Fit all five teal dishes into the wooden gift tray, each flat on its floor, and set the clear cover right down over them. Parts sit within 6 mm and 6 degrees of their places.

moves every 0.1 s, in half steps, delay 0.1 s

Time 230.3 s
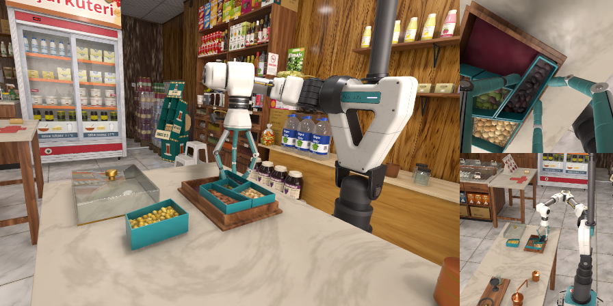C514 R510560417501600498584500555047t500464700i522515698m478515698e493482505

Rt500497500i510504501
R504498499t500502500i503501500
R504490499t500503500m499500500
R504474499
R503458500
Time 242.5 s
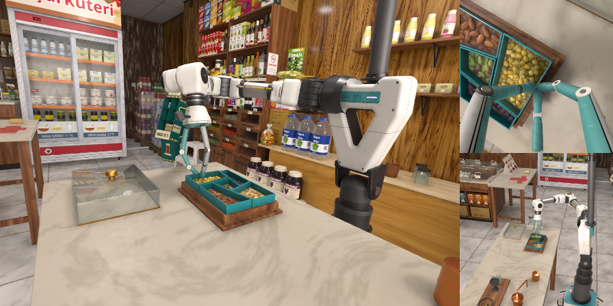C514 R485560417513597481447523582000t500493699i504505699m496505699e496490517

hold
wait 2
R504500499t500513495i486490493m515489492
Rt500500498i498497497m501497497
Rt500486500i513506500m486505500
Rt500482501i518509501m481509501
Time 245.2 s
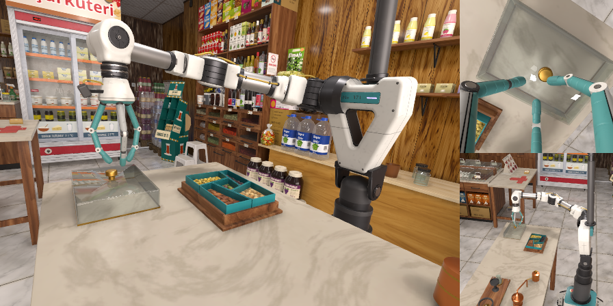C514 R432546395502600499443502582040t500474699i523514700m478513700e488480467

hold
hold
hold
R503498500
R503500500
R503510500
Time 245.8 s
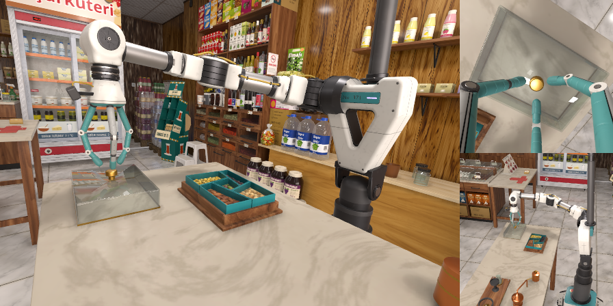C514 R429548394500600500443500582040t500474699i523514700m478513700e489481461

R503524500
R503534500
R503534500
R503530500
R503526500
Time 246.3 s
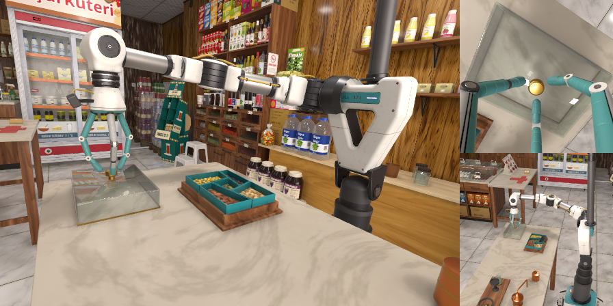C514 R429551394500600500443500582040t500474699i523514700m478513700e488483461

hold
hold
hold
hold
hold
hold
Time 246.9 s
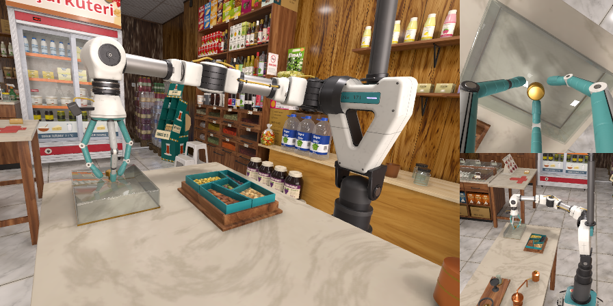C514 R428556394500600500443500582040t500474699i523514700m478513700e488485461

Rt500505500i495497500m506496500
Rt500511500i490494500m510494500
Rt500511501i489494500m511493500
Rt500505500i495497499m505497499
hold
Rt500507497i492495497m510494496
Rt500513495i485491494m517490493
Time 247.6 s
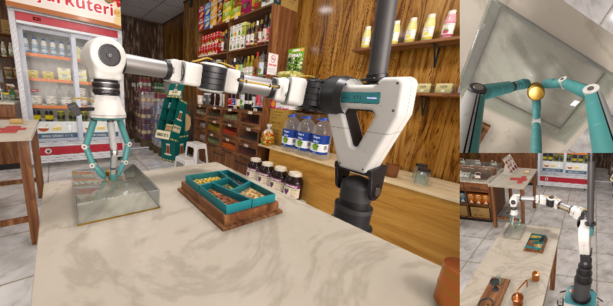C514 R428556394500600500443500582021t500483700i514508699m485509700e488485461

Rt500516494i480488492m521487491
R506478500
R510446499i482490493
R530418500
R562402503e504448537
R599414504
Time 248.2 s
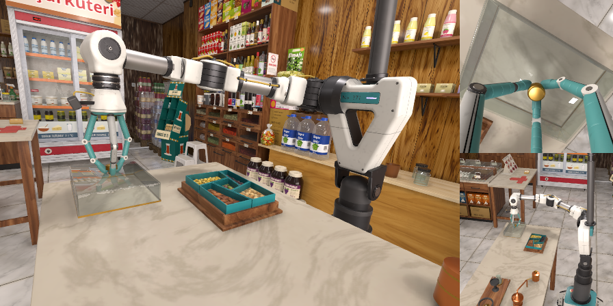C514 R429551394500600500443500582017t500485698i512507699m487508699e488482462

R626438507
R644464506500502500500
R650482507
R654490505
R655494507500502497500
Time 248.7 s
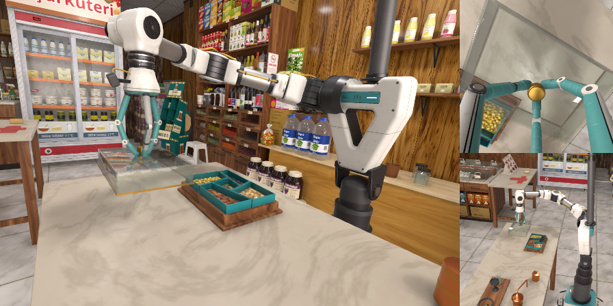C514 R449539394499600500443500582017t500485698i512507699m487508699e489475476

R655496507
R655498507e504492531
R654498505500502497500
R651500505
R638504506
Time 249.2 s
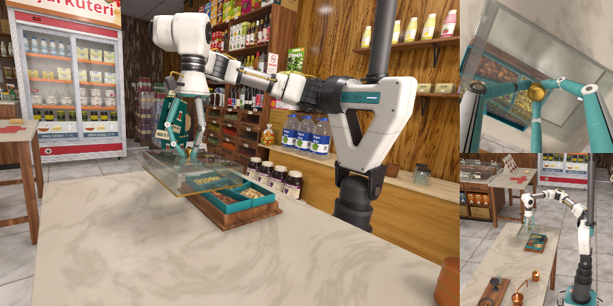C514 R482539396499600499444500583017t500485698i512507699m487508699e490473484

R619512505
R588512504
R552508501
R525502501
Ri482491493m518487493
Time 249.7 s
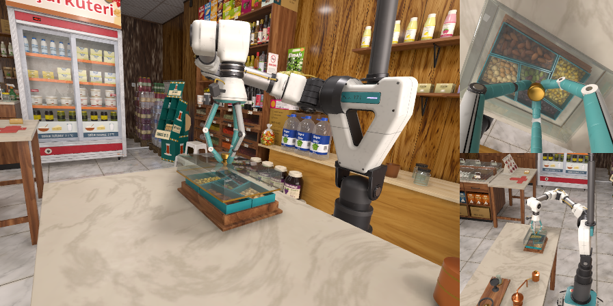C514 R503541397499600500444500583017t500485698i512507699m487508699e490473484

hold
hold
R506500497503500503500
R512506495505502506500
R519510494507502513500
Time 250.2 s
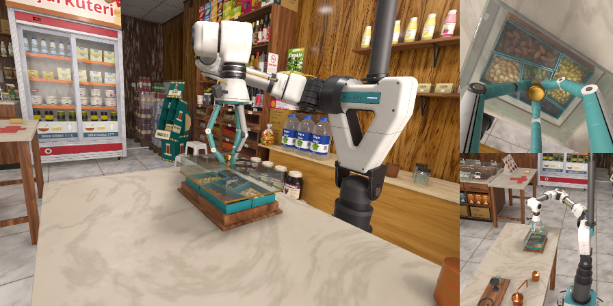C514 R505542397500600500445500583017t500485698i512507699m487507699e490473484

R523512495504502516500
R520514495502500514500
R514518498
R507518499
R501516501
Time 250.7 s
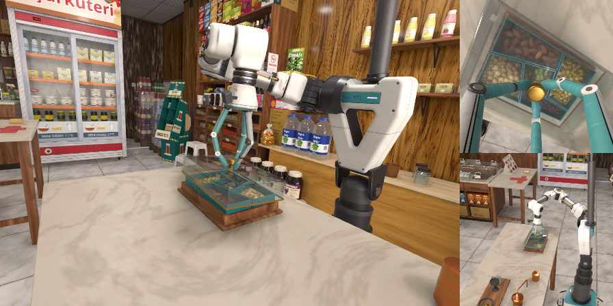C514 R507545396492600502446493584017t500485698i512507699m487507699e490471480

R494510503
R487506504
R487512501e500504511
R490518501500500497500
R494526500499500493500
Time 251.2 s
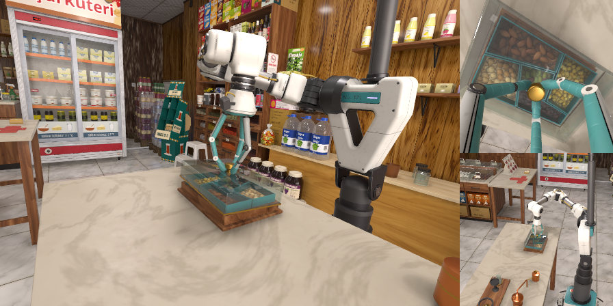C514 R505548397492600503445493584017t500485698i512507699m487507699e489473480

R496526498499500487500
R496526498499500487500
R499520499499500490500
R501512499
hold
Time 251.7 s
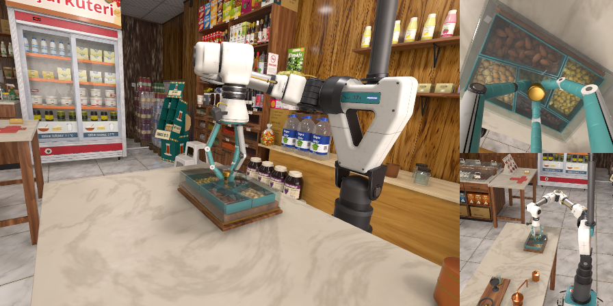C514 R504553397498600503445497584017t500485698i512507699m487507699e489477482

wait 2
R503500500500500500500t500507498i491495497m510494497
Rt500499500i500500501m500500501
Ri501500500m499500500
Rt500499500i501501500m498501500
Rt500499500i502501500m498501500
Rt500498500i502502500m497501500
Rt500490500i509506500m491505500
Rt500488500i511507500m490506500
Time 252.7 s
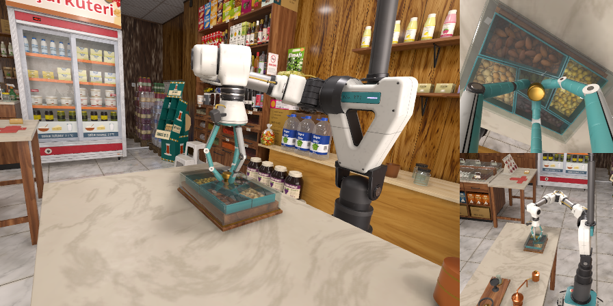C514 R504554396500600502445498583022t500482699i514508699m485509699e488477482

Rt500488501i511506501m490506501
Rt500492501i508504501m494504500
R503484500t500499501i499499500m502499500
R503456500t500511498i485491496m516491496
R503420497t500525493i469482489m532481489
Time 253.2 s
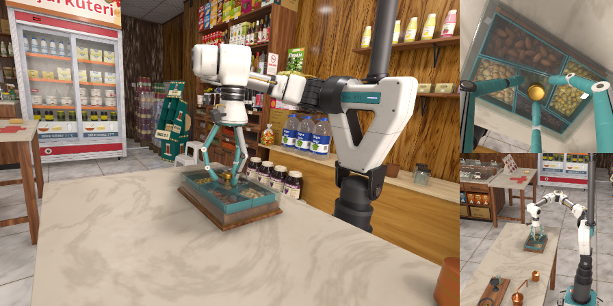C514 R504554397500600502445498583048t500469699i526515699m474515699e488477482

R503390497t500535487i458476480m542476479
R504382499t500492503i512507504m488507504e513450505
R504392499m481513507e511456500
R504416499e510464502
hold
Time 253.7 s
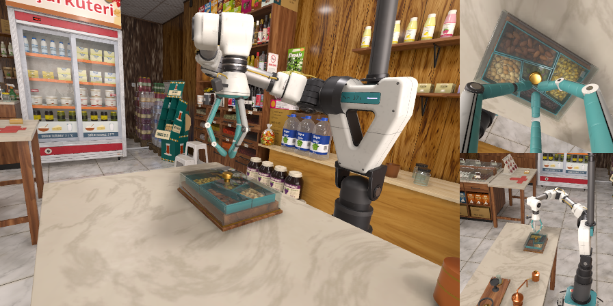C514 R504538396500600502445498584010t500486696i509504695m491504695e490469482

R503476500
hold
hold
hold
hold
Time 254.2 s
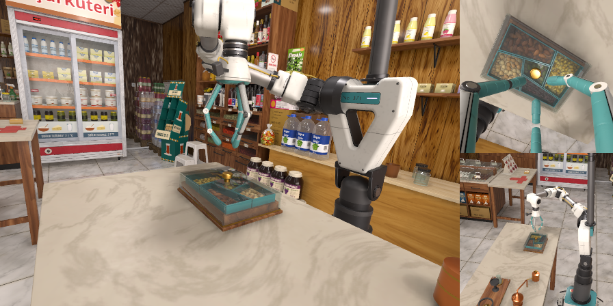C514 R504530397500600502445498583039t500474699i523513699m477513699e491467482

hold
hold
hold
hold
hold
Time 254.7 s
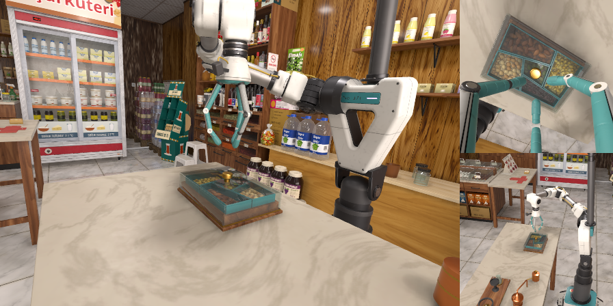C514 R504530397500600502445498583039t500474699i523513699m477513699e491467482

hold
hold
hold
hold
hold
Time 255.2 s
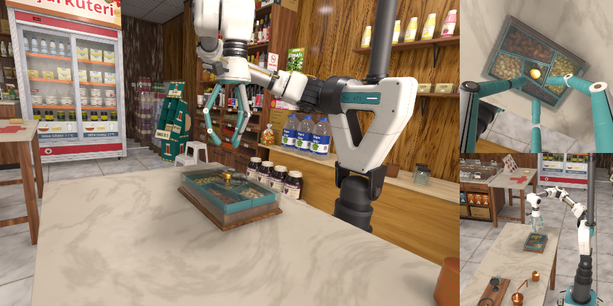C514 R504530397500600502445498583039t500474699i523513699m477513699e491467482

done
